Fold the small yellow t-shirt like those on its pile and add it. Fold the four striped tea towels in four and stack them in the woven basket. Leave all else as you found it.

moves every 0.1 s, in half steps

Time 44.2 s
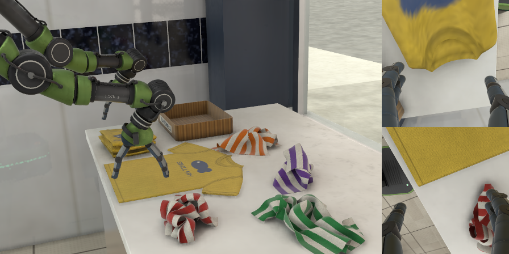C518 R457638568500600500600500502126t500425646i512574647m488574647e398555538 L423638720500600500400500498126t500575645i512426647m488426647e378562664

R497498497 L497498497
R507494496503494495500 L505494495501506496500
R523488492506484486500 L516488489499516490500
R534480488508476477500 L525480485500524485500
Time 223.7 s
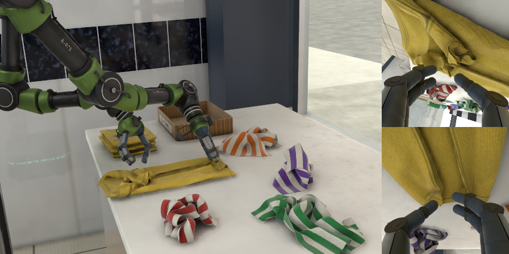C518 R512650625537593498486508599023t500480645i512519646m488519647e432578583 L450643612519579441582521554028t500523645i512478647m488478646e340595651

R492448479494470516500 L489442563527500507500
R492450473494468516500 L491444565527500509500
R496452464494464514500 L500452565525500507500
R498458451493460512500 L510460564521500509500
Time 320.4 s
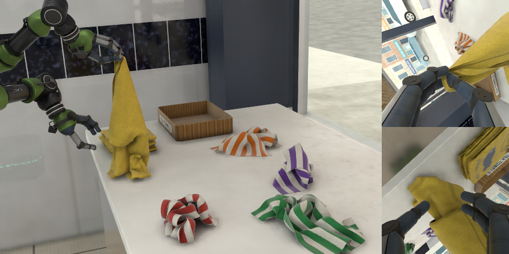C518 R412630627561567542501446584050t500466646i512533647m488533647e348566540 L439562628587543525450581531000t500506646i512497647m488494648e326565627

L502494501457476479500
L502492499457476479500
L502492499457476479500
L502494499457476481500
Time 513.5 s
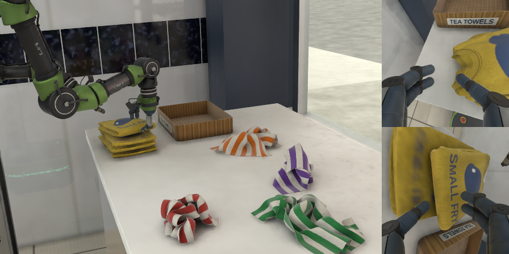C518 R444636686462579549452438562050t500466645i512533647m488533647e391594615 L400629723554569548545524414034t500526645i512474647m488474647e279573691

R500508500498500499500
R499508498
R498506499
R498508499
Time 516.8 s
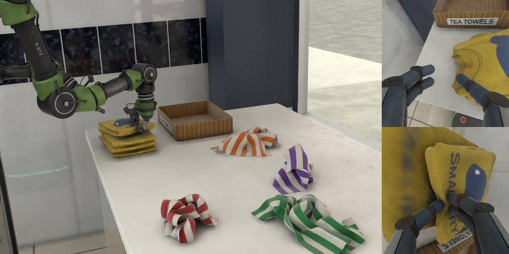C518 R441642690462579549452438562001t500491646i512509647m488509648e390594616 L400629722554569548545524414034t500526645i512474647m488474647e279573691

Rt500501500m500492499
Rt500501499i500493499m500497498
Rt500503499i500495499m500495498
Rt500512495i500491496m500489495
Rt500520490i500485492m500483492
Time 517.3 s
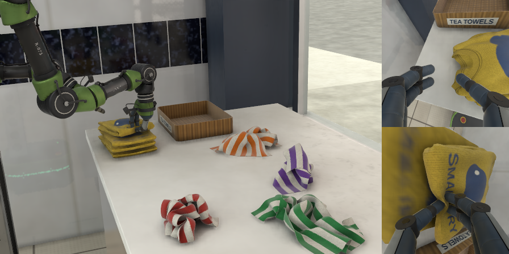C518 R441642690462579549452438562000t500491646i512506648m488507648e390594616 L400629722554569548545524414034t500526645i512474647m488474647e279573691

Rt500526485i500480489m500478489
R498500501m500479489
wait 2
R496498495500504500500
R497496488500506500500
R495494483499508498500
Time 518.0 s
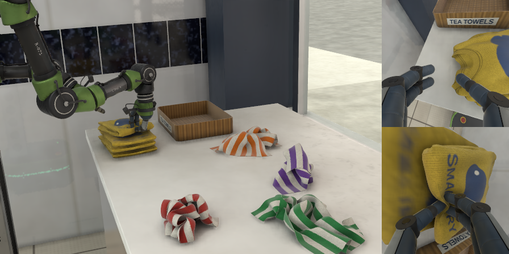C518 R440642690463579549453438563000t500493645i512506647m488506647e389594615 L400629723554569548545524414034t500526645i512474647m488474647e279573691

R495494481499510498500
R494494479500510500500
R494496479500510500500
R496498478500510500500
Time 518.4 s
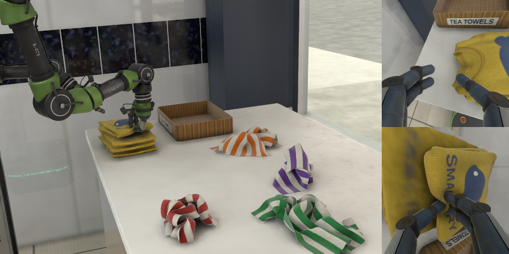C518 R440641687466579551456438565000t500493645i512506647m488505647e387595613 L400629723554569548545524414034t500526645i512474647m488474647e279573691

R496500478500510500500
R496500478500510500500
R496498478500510500500
R494498479500508500500
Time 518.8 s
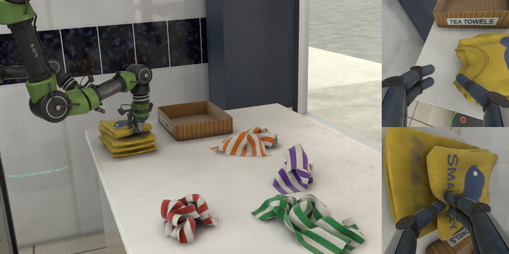C518 R439641684469579553460438568000t500493645i512506647m488505647e385596610 L400629723554569548545524414034t500526645i512474647m488474647e279573691

R494500479500508500500
R494500479500510500500
R496500478500510500500
R496500478500510500500
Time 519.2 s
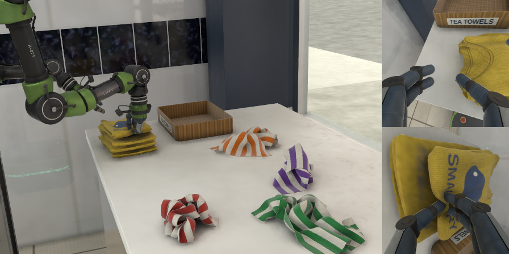C518 R439641681471579554463438570000t500493645i512506647m488505647e382596608 L400629722554569548545524414034t500526645i512474647m488474647e279573691

R496500478500510500500
hold
hold
R497498497
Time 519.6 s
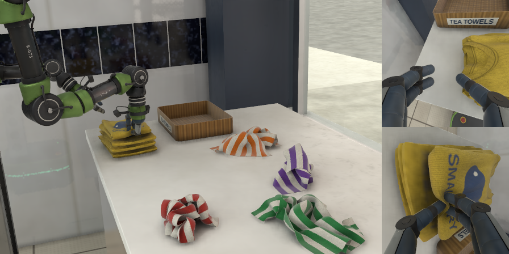C518 R438641679474579556466438571000t500493645i512506647m488505647e380596606 L400629722554569548545524414034t500526645i512474647m488474647e279573691

hold
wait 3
R502500493
R505500488
R508502483500502500500
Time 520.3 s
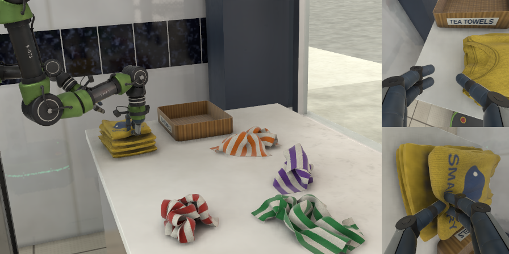C518 R438641678474579556466438571000t500493645i512506647m488505647e380596606 L400629722554569548545524414034t500526645i512474647m488474647e279573691

R509500481
R509500479
R510500478500502500500
R509502481
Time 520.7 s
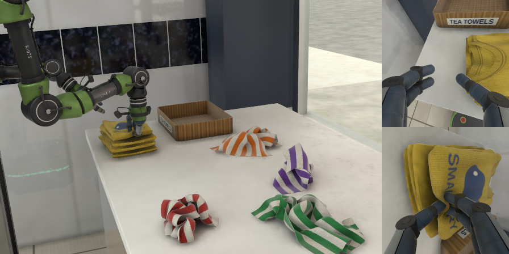C518 R440642675474579556467438571000t500493645i512506647m488505647e380596605 L400629722554569548545524414034t500526645i512474647m488474647e279573691

R509502481
R506500486
hold
hold
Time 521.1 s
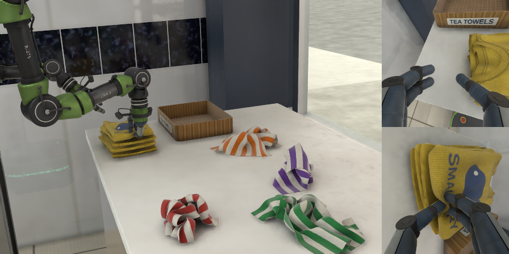C518 R441642673474579556467438572000t500493645i512506647m488505647e380596605 L400629722554569548545524414034t500526645i512474647m488474647e279573691

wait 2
R500500500500502500500t500521488i500484491m500483491
R500502500t500505495i500498496m500498496
R500500500t500487499i500514499m500514499
R501498498t500481501i500519500m500519500
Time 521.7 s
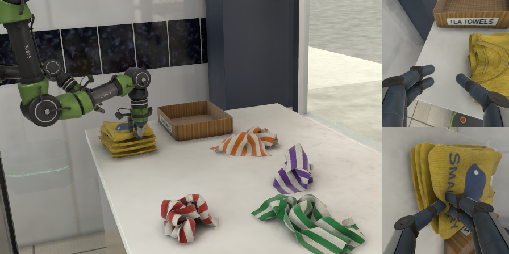C518 R441642673475579556468438572000t500491643i512508646m488508646e380597605 L400629722554569548545524414034t500526645i512474647m488474647e279573691

R501496496499500498500t500479502i500520501m500521501
R502494493t500488502i500512501m500512501
R503496489t500491501i500504500m500504500
R504494486
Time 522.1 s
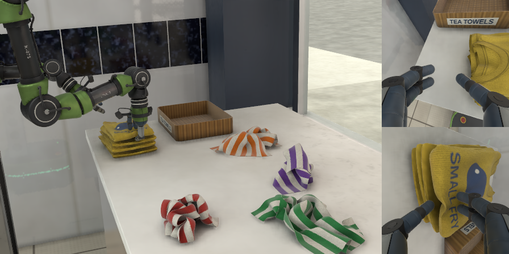C518 R442641672475579556467439572037t500473646i512526647m488526647e379597605 L400629722554569548545524414034t500526645i512474647m488474647e279573691

R506494484t500500499
R507494481t500502500
R507494479
R508492477
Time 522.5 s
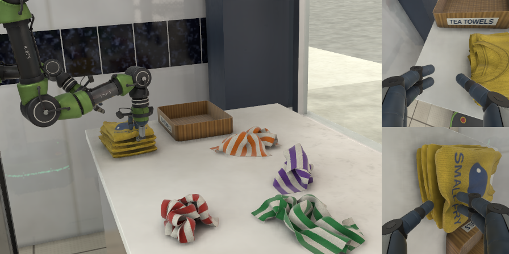C518 R443640670475579556467439572036t500473645i512526647m488526647e379597604 L400629722554569548545524414034t500526645i512474647m488474647e279573691

R509488474
R511486472
R509488479
hold
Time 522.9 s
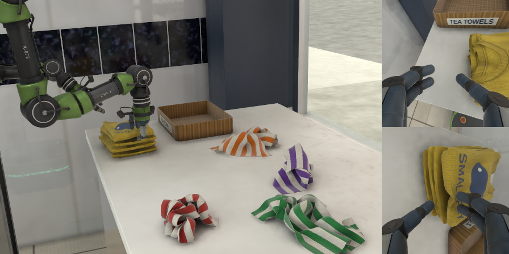C518 R444639666475579556468439572035t500473646i512526647m488526647e379597604 L400629722554569548545524414034t500526645i512474647m488474647e279573691

R502496493
hold
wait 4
R498500501
R499500502
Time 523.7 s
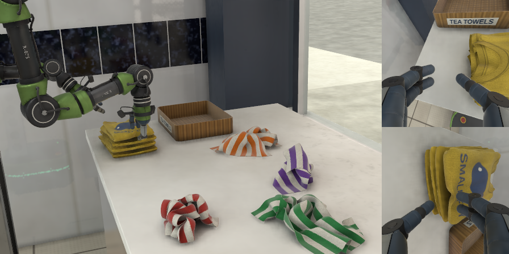C518 R445638665475579556467439572035t500473646i512526647m488526647e379597604 L400629722554569548545524414034t500526645i512474647m488474647e279573691

hold
hold
hold
hold
R504492493500498500500 L529488506504516499500
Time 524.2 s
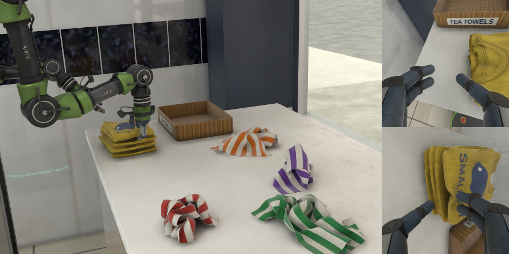C518 R445638665475579556467439572035t500473646i512526647m488526647e379597604 L400629722554569548545524414034t500526645i512474647m488474647e279573691

R510484485500496500500 L558474515507532496500
R514478477501494502500 L585462522511544495500
R516476475501494502500 L596456523513550494500
R518476476501494502500 L598456524513552494500
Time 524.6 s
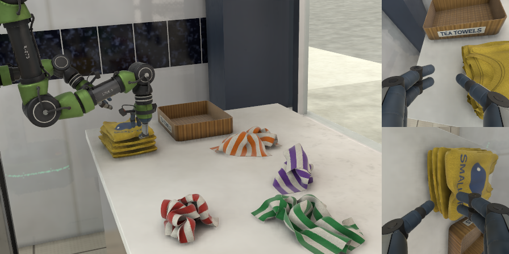C518 R447636662474579556466438571035t500473646i512526647m488526647e381596604 L411625725564566540529528408035t500526645i512474647m488474647e291581685

R517474479500494500500 L596456525513554494500
R515476481499494496500 L583462522516550498500
R514478484499496490500 L568468518523546502500
R513482488498496484500 L551476512531540506500
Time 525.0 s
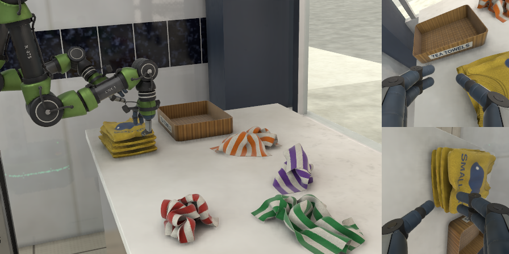C518 R449632660473579555463439570035t500473646i512526647m488526647e382596605 L425619728574562527504536407035t500526645i512474647m488474647e308590688

R512484490496498480500 L540482508538536508500
R511486495496498478500 L530486504541534511500
R511486495497500476500 L528488504543532511500
R513486496497500476500 L528488504543532511500
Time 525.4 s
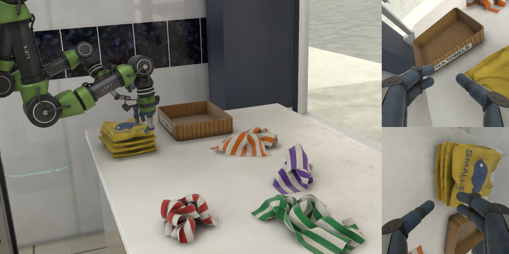C518 R452630658481583553456445571035t500473646i512526647m488526647e380597604 L431617729576560525484554417035t500526645i512474647m488474647e315593694

R513486494497500476500 L528490504543532511500
R513486494495500476500 L528490503543532511500
R513486494495500476500 L528488503543532511500
R513486494497500474500 L526488503543532511500
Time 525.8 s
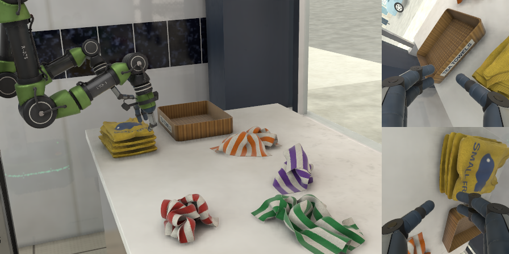C518 R454628657492586551449452572035t500473646i512526647m488526646e377597602 L436615730577559525468570436035t500526645i512474647m488474647e321595699

R513486496497498476500 L526488503543530511500
R513486494495498476500 L526490505541530511500
R513486496495498476500 L528490503541532511500
R514488498494496479500 L524490504541532513500
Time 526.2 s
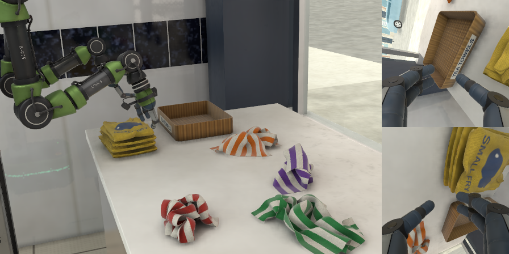C518 R457626657503587549443461572035t500473646i512526647m488526646e374597601 L440614730578557525455579459035t500526645i512474647m488474647e326596702

R514488498491492484500 L522492504542532515500
R514488498490490486500 L518492505540532518500
R512488499488488487500 L518492505540532518500
R513488501488488487500 L516492506538532518500
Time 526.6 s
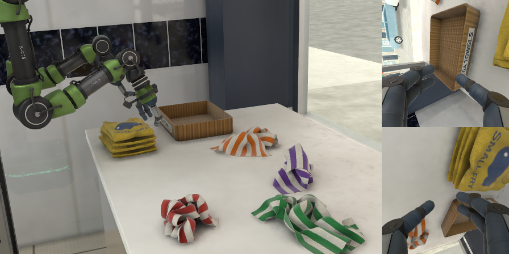C518 R460625657508589545437470571035t500473646i512526647m488526647e374597601 L444613731577559524443581486035t500526645i512474647m488474647e332596704

R513488501488488487500 L516494506538532518500
R513488501488488487500 L516494506538532518500
R513488501488488489500 L518494505540532518500
R513488501488488489500 L518492505540534518500
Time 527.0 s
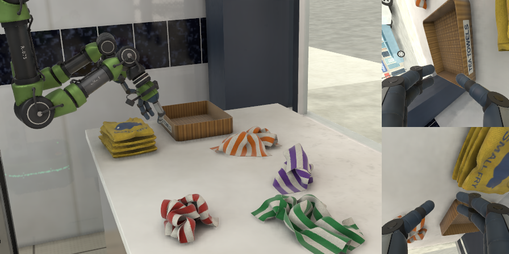C518 R462623657511591540430479569035t500473646i512526647m488526647e375597602 L447612732576561523435575513035t500526645i512474647m488474647e336597705

R513490501488488489500 L518492505540534518500
R513490501488488487500 L516494506540532518500
R513490501488488487500 L516494504540532516500
R514490498488486489500 L518494503536534519500
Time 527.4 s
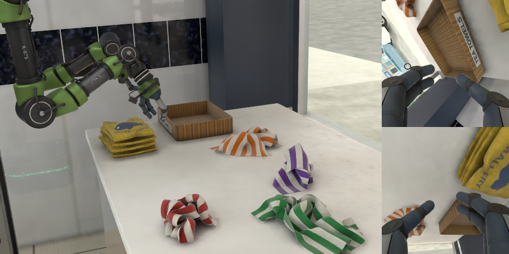C518 R464621657515593535425488565035t500473646i512526647m488526646e376597602 L450611733574563523434563540035t500526645i512474647m488474647e340597706

R514490498488486489500 L518494503535536521500
R515492500489486491500 L519494503531536522500
R515492500489486491500 L521496502530536525500
R515492500490486493500 L521498502528538525500
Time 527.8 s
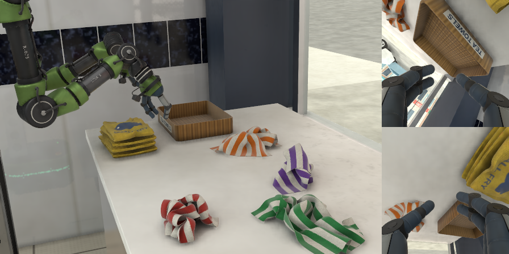C518 R467620657517594530420496560035t500473646i512526647m488526647e377597603 L453611734571568521437546563035t500526645i512474647m488474647e344597706

R515492500490484493500 L521498502527538528500
R515492500490484494500 L521496502527538528500
R515494500492484492500 L521496500527538528500
R515494500492484492500 L521496500527538528500
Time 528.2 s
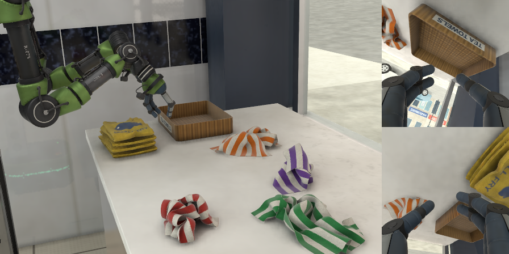C518 R470619657518595526415502553035t500473646i512526647m488526646e378597604 L456611734564575517447527580035t500526645i512474647m488474647e350596706

R515494500490484493500 L521498500527538528500
R515492500490484493500 L523496500526538526500
R515492500490486494500 L523498500526538526500
R515494500490486494500 L521498500524540526500
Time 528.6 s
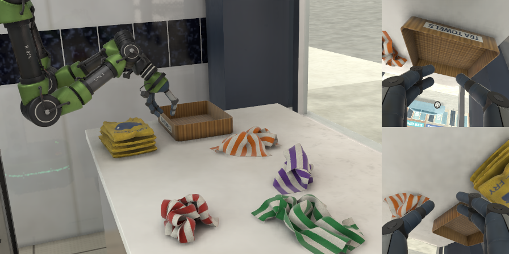C518 R472619657519595523411507545035t500473646i512526647m488526646e379597605 L460610734555582516462508592035t500526645i512474647m488474647e355596706

R516494499490484494500 L519500501524542525500
R516494499490484494500 L519500501521544523500
R516492499492482494500 L519502501519546522500
R516492499492482494500 L519504501517546522500
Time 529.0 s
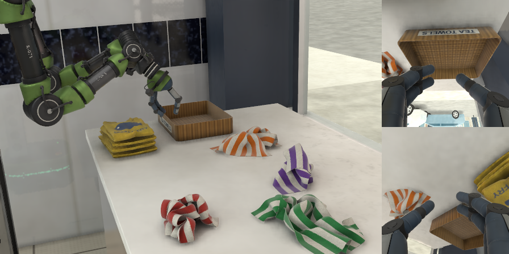C518 R475618657520596519408512537035t500473646i512526647m488526646e381596606 L463611734547587514484493599035t500526645i512474647m488474647e359595706

R516492499490482494500 L519504501516546520500
R516492499490484494500 L518504499516546520500
R516492499490484494500 L518504499516548520500
R518492499490482494500 L518502499516548520500
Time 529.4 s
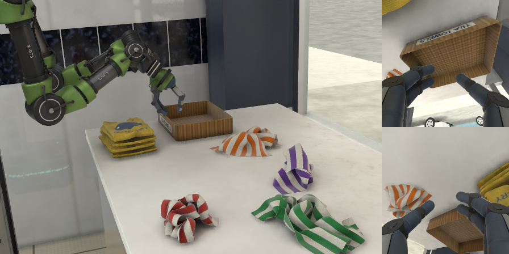C518 R478617657521596516405516527035t500473646i512526647m488526646e382596607 L466612734540591511511484598035t500526645i512474647m488474647e361594707

R518492499490482494500 L519504501517548522500
R516492499490482494500 L519504501516546520500
R517492501492482494500 L521504500514548521500
R517492501492480494500 L523504500513548517500
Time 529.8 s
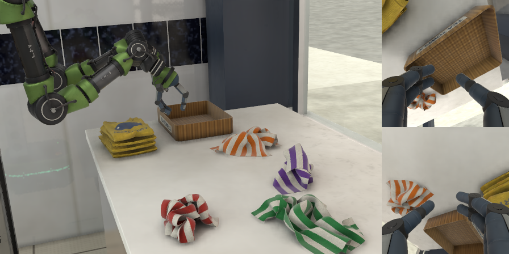C518 R481616657522597513403520517035t500473646i512526647m488526646e384596607 L469613734531595510537479590035t500526645i512474647m488474647e364594707

R519492503490480494500 L525504499513550515500
R520492505490478494500 L529504500512550511500
R520490505491478496500 L529504500510552512500
R520490505491478496500 L532506501510552512500
